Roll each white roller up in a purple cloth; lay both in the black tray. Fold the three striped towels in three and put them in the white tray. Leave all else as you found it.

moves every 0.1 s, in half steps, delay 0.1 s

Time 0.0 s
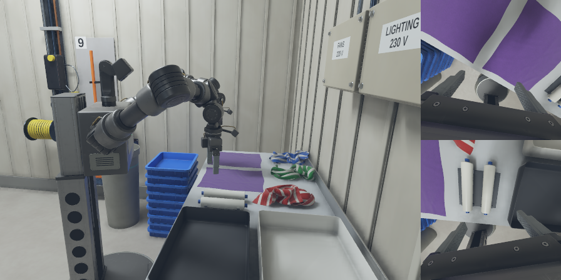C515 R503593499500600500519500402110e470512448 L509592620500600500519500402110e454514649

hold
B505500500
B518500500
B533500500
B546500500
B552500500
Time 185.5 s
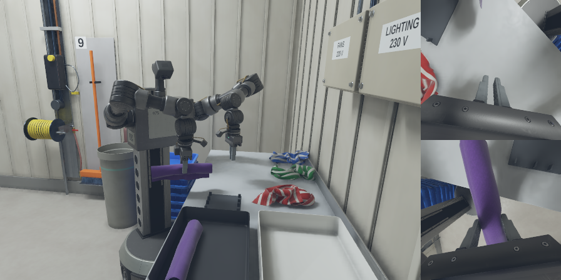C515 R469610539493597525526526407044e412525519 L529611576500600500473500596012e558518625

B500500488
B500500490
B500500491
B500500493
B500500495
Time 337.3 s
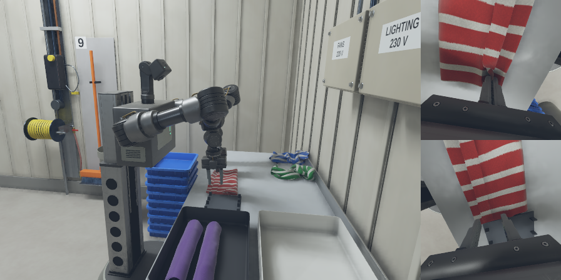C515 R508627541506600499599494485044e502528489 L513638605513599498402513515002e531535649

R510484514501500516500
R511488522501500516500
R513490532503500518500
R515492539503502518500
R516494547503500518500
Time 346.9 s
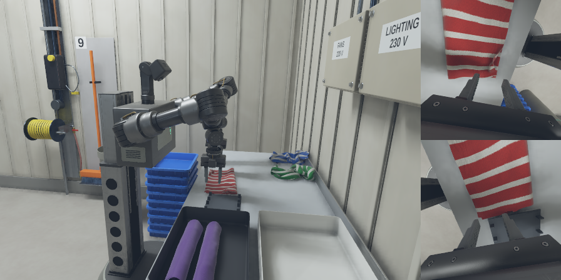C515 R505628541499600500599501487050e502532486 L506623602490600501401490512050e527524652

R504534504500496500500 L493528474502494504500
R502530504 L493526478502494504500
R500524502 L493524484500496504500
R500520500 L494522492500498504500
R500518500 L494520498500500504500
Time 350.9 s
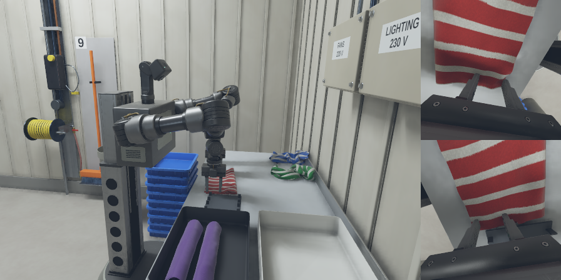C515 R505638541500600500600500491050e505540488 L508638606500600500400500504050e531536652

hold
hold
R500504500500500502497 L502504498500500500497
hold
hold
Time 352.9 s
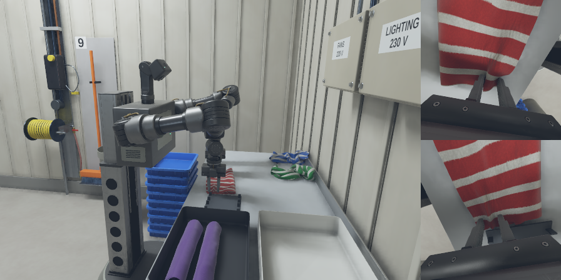C515 R505638541500600500600499491031e505540488 L508638606501600500400501504029e531536651

hold
R500504500500500500497 L500504500500500500497
hold
R500504498500500500497 L498504500500500502497
L498504502500500502500
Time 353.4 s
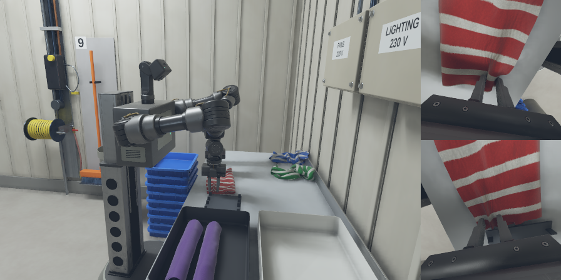C515 R505638541500600500600500491024e505540488 L508638606501600500400501504021e531536651

R500504500500500502497 L500504502500500502497
hold
R498504498500500500497 L500504498500500500497
R500504500 L498504500
R500504500500500500497 L498504500500500500497
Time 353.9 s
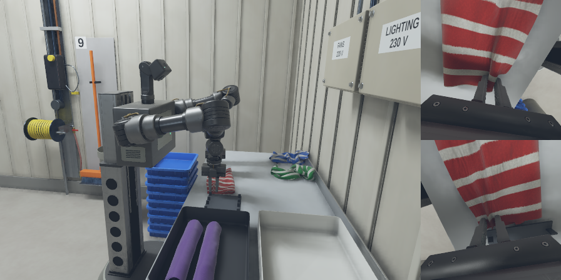C515 R505638541500600500600500491019e505540488 L508638606501600500400501504016e531536651

L500504500500500502500
R500504498500500500497 L500504500500500502497
hold
R500504498500500502497
hold
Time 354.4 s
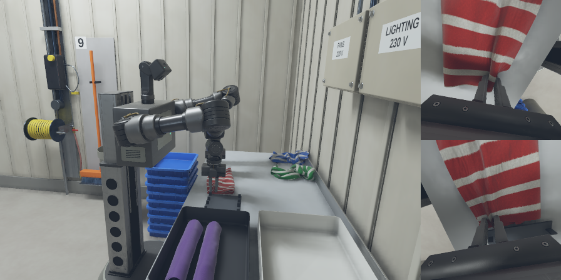C515 R505638541500600500600500491012e505540488 L508638606500600500400500504015e531536651

R500504498500500500497
hold
R500504498500500500497
hold
R500504500500500500497
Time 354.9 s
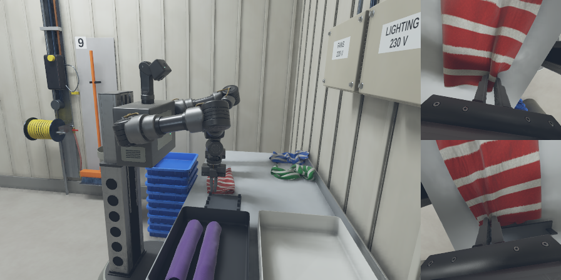C515 R505638541500600500600500491005e505540488 L508638606500600500400500504015e531536651

hold
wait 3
R500504500500500502507
hold
hold
hold
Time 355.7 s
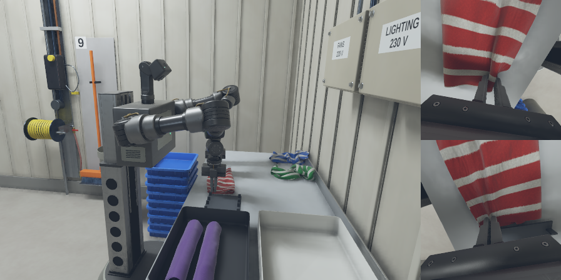C515 R505638541500600500600500491003e505540488 L508638606500600500400500504015e531536651

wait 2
R500504500500500500490 L498504500500500500493
L498504500500500500493
L500504500500500502493
L500504500500500502493
L500504500500500502494
L500504500500500500494
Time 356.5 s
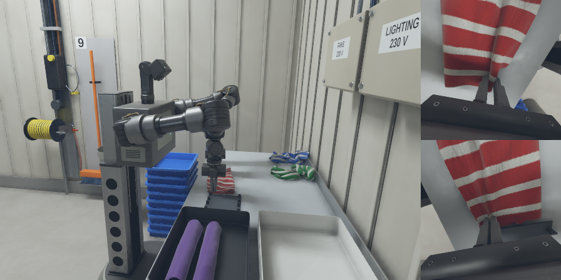C515 R505638541500600500600500491002e505540488 L508638606500600500400500504012e531536651

hold
hold
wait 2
R500498500
R500494500
R500490500
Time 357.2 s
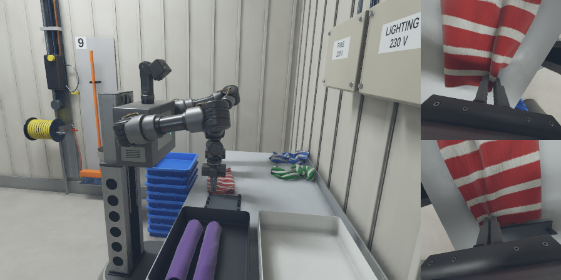C515 R505638541500600500600500491002e505539488 L508638606501600500400501504012e531536651

R500488498
hold
hold
R500500500
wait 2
R500498502500500498540
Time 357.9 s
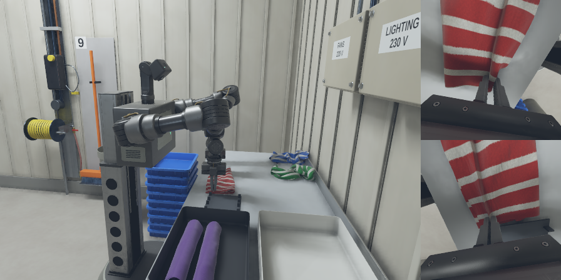C515 R505636541500600500600500491002e505538488 L508638606501600500400501504012e531536651

R500498502500498498540e498488504
R498496500500496498540e498490504
R498496500500496496540
R500496502500496496535
R500496502498496496500
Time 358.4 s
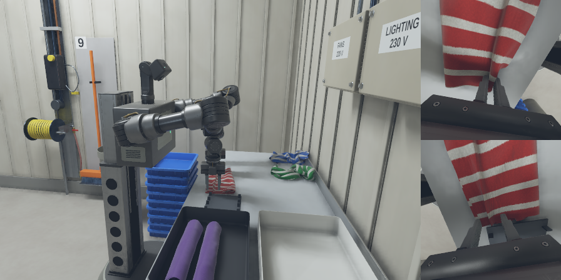C515 R505635541503600500600497493047e504536488 L508638606501600500400501504012e531536651

R500496502498496498500
R500498502500496498500
hold
R500500500
hold
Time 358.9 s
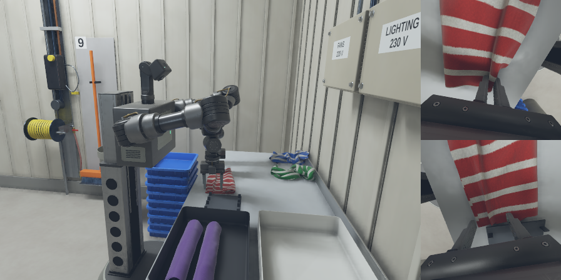C515 R505635542504600500600496496066e504536489 L508638606501600500400501504012e531536651

hold
R498502500
R494504502500498498500
R492506502
R494508502498498500500
R496512502498498500500
R500512502
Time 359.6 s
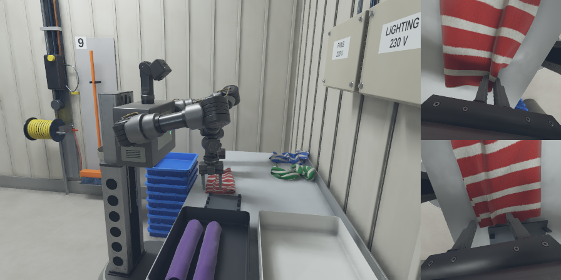C515 R503636542505600499600495497066e505537491 L508638606501600500400501504012e531536651

R500512500
R500514498
R500512500
R500508500
hold
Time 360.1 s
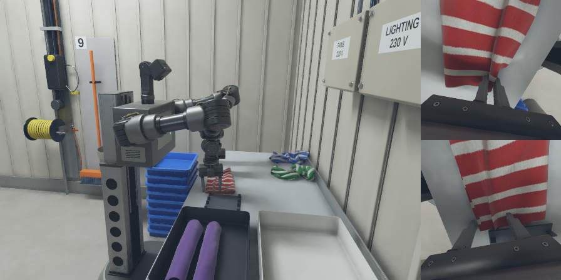C515 R503639542505600499600495498066e506539491 L508638606501600500400501504012e531536651

hold
hold
R500506500500500500497
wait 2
R502506500500502498497
hold
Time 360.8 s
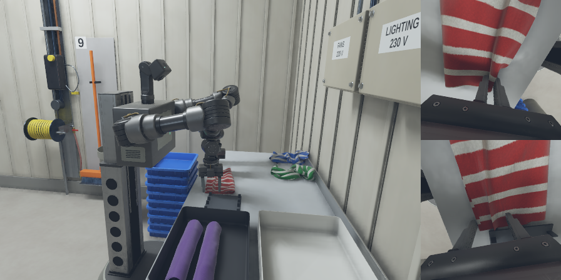C515 R503639542505600499600495498062e506539491 L508638606501600500400501504012e531536651

R504506500500500500497
hold
R504506500500500500497
hold
R502506500500502500497
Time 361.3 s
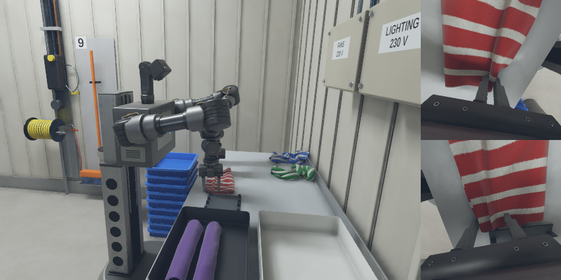C515 R503639542505600499600495498057e506539491 L508638606501600500400501504012e531536651

hold
R500506500500500500497
hold
R500506498500500500497
hold
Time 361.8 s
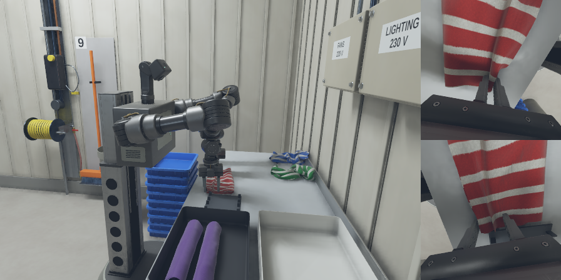C515 R503639542505600499600495498049e506539491 L508638606501600500400501504012e531536651

R500506498500500500497
hold
R500506498500500502497
hold
R500506498500502502497
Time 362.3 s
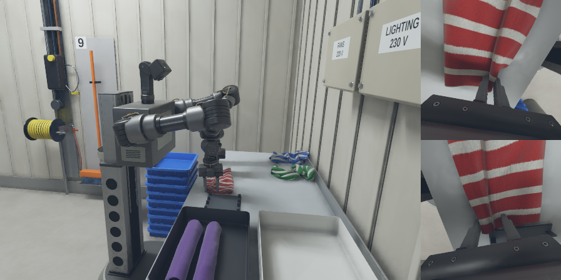C515 R503639542505600499600495498043e506539491 L508638606501600500400501504012e531536651

hold
R500506498500500500497
hold
R498506498500500502497
hold
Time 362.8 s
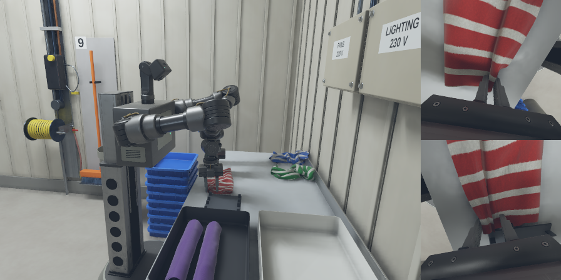C515 R504639542506600499600494498036e506539491 L508638606501600500400501504012e531536651

R498506500500500502497
hold
R498506500500500502497
hold
R500506500500500502497
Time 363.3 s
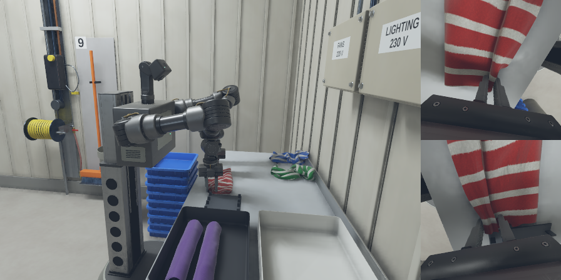C515 R504639542506600499600494497031e506539491 L508638606501600500400501504012e531536651

hold
R498508500500500502497
hold
R498506500502500502497
hold
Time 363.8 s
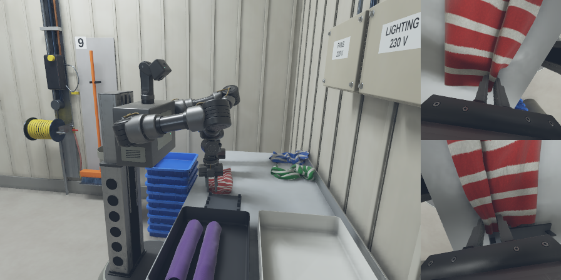C515 R504639542506600499600494497025e506539491 L508638606501600500400501504012e531536651

R498508498500500502497
hold
R498508498500500502497
hold
R498508498500500502497
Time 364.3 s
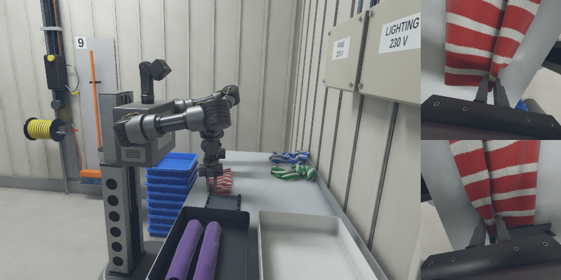C515 R504639542506600499600494497021e506539491 L508638606501600500400501504012e531536651

hold
R498508498500500504497
hold
R498508498500500502497
hold
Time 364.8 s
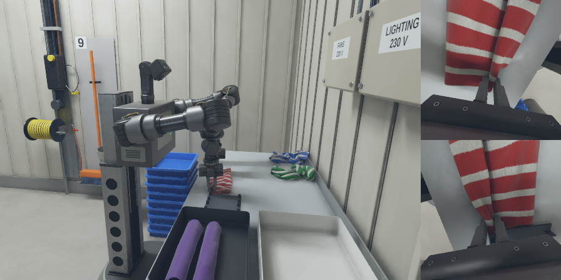C515 R504639542506600499600494497016e506539491 L508638606501600500400501504012e531536651

R498508498500500502497
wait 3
R498508500500500502497
hold
R500508498500500502497
hold
R500508498500500502497
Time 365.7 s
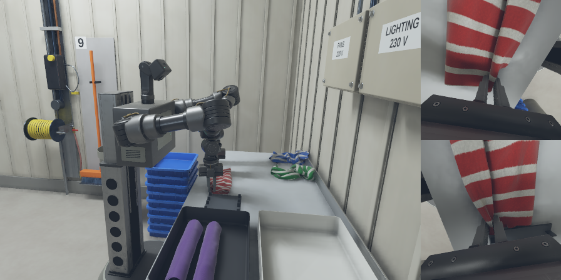C515 R504639542505600499600495497012e506539491 L508638606501600500400501504012e531536651

hold
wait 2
R500508498500500500494
R500508498500500500494
R500508498500500500495
R500508498500500502495
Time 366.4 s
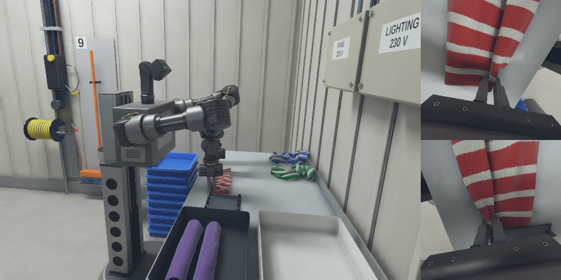C515 R504639542506600499600494498010e506539491 L508638606501600500400501504012e531536651

R500508498500500502495
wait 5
R500504498 L500500500
R500498498 L500494500
R502486498500502502500 L502484500500502502500
R504474498500504502500 L504474498
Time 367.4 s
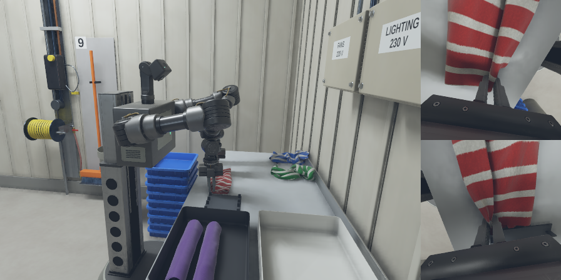C515 R504638542505600499600495498008e505538490 L508638606500600500400500504012e531535652

R504466500 L504468498500502500494
R504462500500502500500e488464496 L504464498500504500494
R504460498500504502500e486464494 L506462498500504500494
R504458498e484462491 L508460498
R506454498502504502500 L508456496500502500500
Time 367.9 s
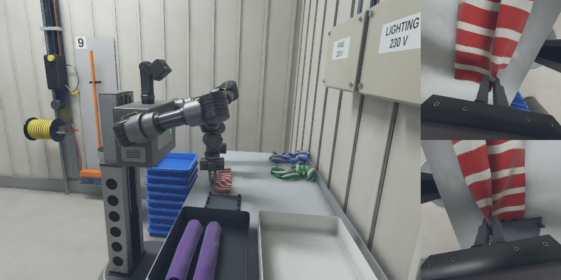C515 R505629542503600499600497494008e502530489 L510629605500600500400500507010e528527655

R508450496 L510452494500504500500
R508444494500504502500 L512446492500504500500
R508438492500504502500 L516438491500504500500e474452511
R512430490500504502500 L518432491e470446511
R514426488500504502500 L520426487500504500500
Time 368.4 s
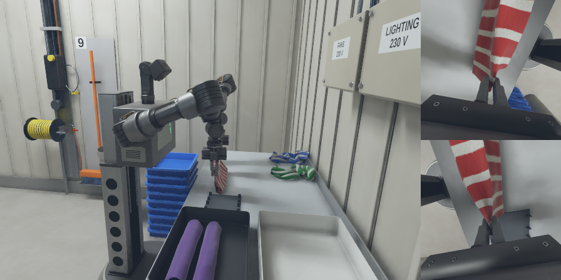C515 R507615541502600500600498491008e496519485 L513615604500600500401500510010e522515658

R512428488500504502500 L520426487
R512428486500504502500 L520428487500504500500
R512432488500504502500 L520432487
R512436488500504502500e468460495 L518436487500502500500
R510444490500504502500e472464497 L516444489500502500500
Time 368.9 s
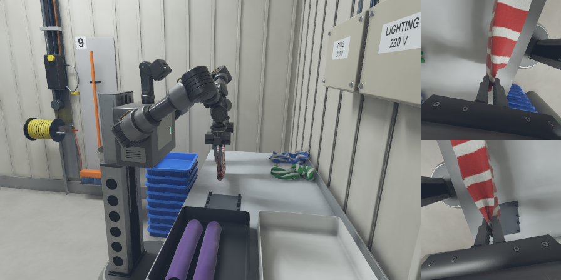C515 R510596538500600500599500488008e488509481 L519596600500600500401500513010e515505660

R508454492500504500500e476472499 L514454490
R506468494e482478501 L510466494502502500500
R506478496e484480503 L506478496
Re492486504 L504490496
R500498498
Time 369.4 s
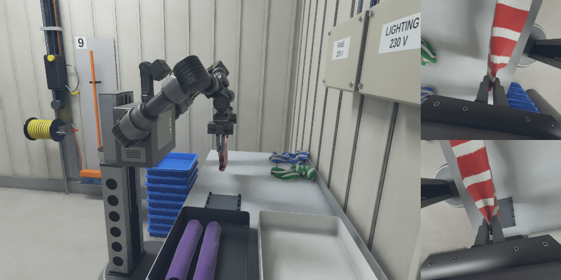C515 R512587536500600500599500485008e483503482 L521587599500600500401500514010e511501659

L500500500
R500500500
hold
hold
hold
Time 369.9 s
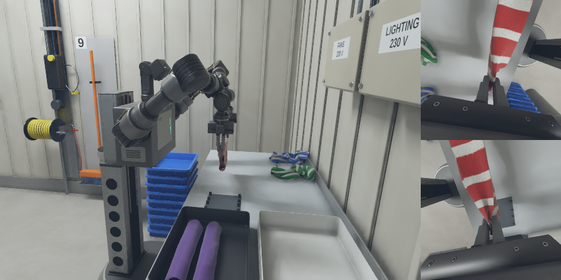C515 R512587536500600500599500485008e483503482 L521587598500600500401500514010e511501659

hold
hold
hold
hold
hold
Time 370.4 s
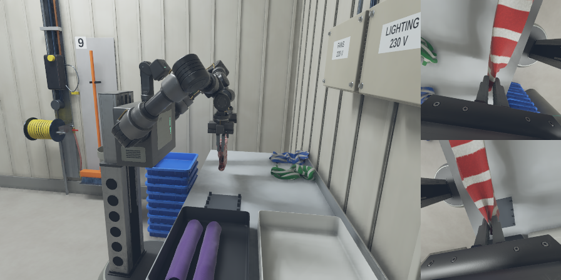C515 R512587536500600500599500485008e483503482 L521587598500600500401500514010e511501659

hold
hold
hold
hold
L500500500
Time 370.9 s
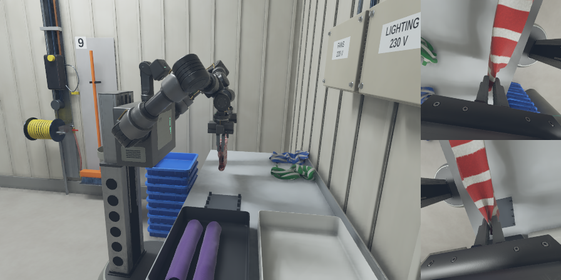C515 R512587536500600500599500485008e483503482 L521587598500600500401500514010e511501659

B500500494
R500500498 B500500484
B500500474
R498500496 L500500496500502500500 B500500465
B500500456
